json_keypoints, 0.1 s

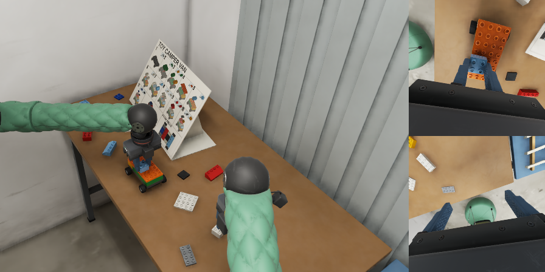R 732 -105 255, 0 0 -100, 0 -100 0, 110. L 687 375 87, -1 9 -100, 99 16 0, 30. Base. Camera 408 -499 993, 38 66 -65, 89 -46 5
{"right": {"points": [732.4, -105.1, 375.1, 732.1, -40.3, 255.0, 732.1, -170.3, 255.2]}, "left": {"points": [688.6, 363.3, 206.7, 712.2, 378.5, 87.4, 662.4, 370.5, 87.2]}, "base": [0.0, 0.0, 0.000]}

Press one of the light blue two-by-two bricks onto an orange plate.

{"right": {"points": [732.1, -104.8, 375.3, 731.9, -40.1, 255.1, 731.9, -170.1, 255.4]}, "left": {"points": [689.0, 361.9, 203.9, 697.5, 374.8, 84.5, 677.7, 371.6, 84.4]}}
